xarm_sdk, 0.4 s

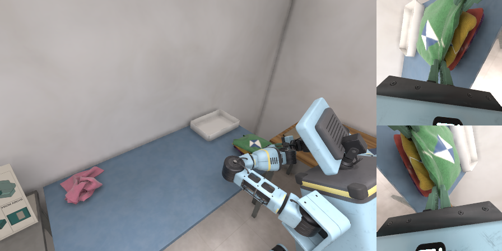R 522 -73 105, 77 18 -61, 63 -9 77, 7. L 507 53 102, 79 -5 -61, -60 -19 -77, 6. Base. Camera -63 850 911, 73 -37 -57, -44 -90 2
right.set_servo_cartesian([521.8, -72.9, 104.6, 128.3, -10.6, 95.0])
right.set_gripper_position(55)
left.set_servo_cartesian([507.2, 53.0, 102.2, -128.2, -10.7, -85.6])
left.set_gripper_position(50)
base.move(0.0, 0.0, 0.0)

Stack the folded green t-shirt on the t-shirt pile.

right.set_servo_cartesian([521.7, -72.9, 104.6, 128.3, -10.5, 95.0])
right.set_gripper_position(108)
left.set_servo_cartesian([505.8, 53.2, 102.8, -128.2, -10.7, -85.6])
left.set_gripper_position(96)
base.move(0.0, 0.2, 0.0)
